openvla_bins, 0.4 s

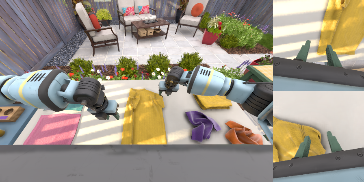R 195 20 656, -1 47 88, 100 7 -3, 46. L -119 129 461, 18 61 77, 98 -5 -19, 44. Base. Head 0 52. Camera 1363, 0 -62 -78

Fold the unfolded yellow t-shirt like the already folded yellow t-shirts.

128 142 135 128 128 128 97 128 128 128 128 128 128 101 128 128 128 128 128
